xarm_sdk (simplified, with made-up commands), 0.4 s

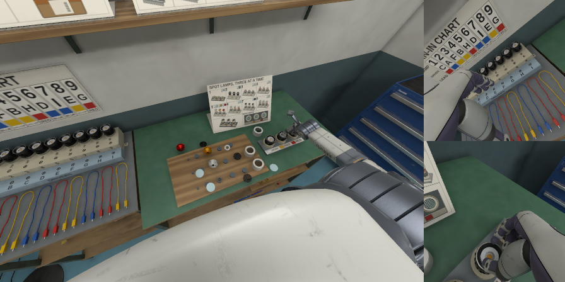R 442 -628 90, 34 16 -93, 34 -94 -4, 16, tips 15 26 124, 16 68 125, 6 45 72, -9 40 65, -21 40 58. L 412 470 401, 0 0 -100, -100 0 0, 96, tips 15 12 123, 21 -106 124, 4 -106 125, -13 -107 122, -28 -104 102. Base. Head -22 55. Camera 117 -27 746, 53 -21 -82, -37 -93 0
right.set_servo_cartesian([442.1, -627.7, 89.9, -177.6, -22.0, 19.0])
right.set_gripper_position(140)
right.move_thumb(14.8, 25.6, 124.5)
right.move_index(15.6, 67.9, 125.2)
right.move_middle(6.0, 44.8, 72.0)
right.move_ring(-9.5, 40.1, 65.5)
right.move_little(-21.3, 40.0, 58.3)
left.set_servo_cartesian([412.4, 469.6, 400.8, -180.0, 0.0, -90.0])
left.set_gripper_position(850)
left.move_thumb(15.0, 12.0, 123.1)
left.move_index(21.1, -105.7, 124.2)
left.move_middle(4.0, -106.2, 125.3)
left.move_ring(-12.6, -106.9, 121.5)
left.move_little(-28.2, -104.4, 102.2)
base.move(0.0, 0.0, 0.0)
head.move(-21.9, 55.0)

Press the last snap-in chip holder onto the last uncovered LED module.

right.set_servo_cartesian([441.9, -627.7, 101.7, -177.5, -22.0, 19.0])
right.set_gripper_position(146)
right.move_thumb(15.0, 24.9, 124.5)
right.move_index(15.4, 68.6, 125.2)
right.move_middle(6.3, 43.5, 74.0)
right.move_ring(-9.5, 40.2, 65.9)
right.move_little(-21.3, 39.0, 59.5)
left.set_servo_cartesian([412.4, 469.5, 400.8, -180.0, 0.0, -90.0])
base.move(0.0, 0.2, 0.0)
